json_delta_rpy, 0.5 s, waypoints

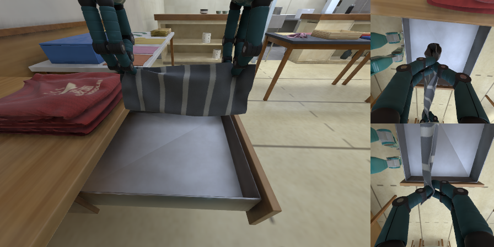R 440 -96 971, -1 -1 -100, 100 3 -1, 0, tips 0 -8 144, 12 4 146, -12 4 146. L 442 112 972, -1 0 -100, 100 -1 -1, 0, tips 0 7 144, 12 -2 144, -12 -5 146. Base. Head 0 42. Camera 192 0 1051, 74 0 -67, 0 -100 0

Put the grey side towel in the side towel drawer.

{"right": {"position": {"x": 0.1, "y": -0.2, "z": 0.3}, "rotation": {"roll": -0.1, "pitch": 0.0, "yaw": 0.0}, "thumb": {"thumb_x": 0.0, "thumb_y": 22.6, "thumb_z": -12.9}, "index": {"index_x": 0.0, "index_y": -19.9, "index_z": -11.1}, "middle": {"middle_x": 0.0, "middle_y": -20.6, "middle_z": -11.7}}, "left": {"position": {"x": -0.2, "y": 0.2, "z": 0.3}, "rotation": {"roll": -0.1, "pitch": -0.1, "yaw": 0.0}, "thumb": {"thumb_x": 0.0, "thumb_y": -23.3, "thumb_z": -13.9}, "index": {"index_x": 0.0, "index_y": 14.7, "index_z": -8.7}, "middle": {"middle_x": 0.0, "middle_y": 19.8, "middle_z": -10.5}}, "base": {"forward": 1.0, "left": 0.0, "turn_left": -1.1}}
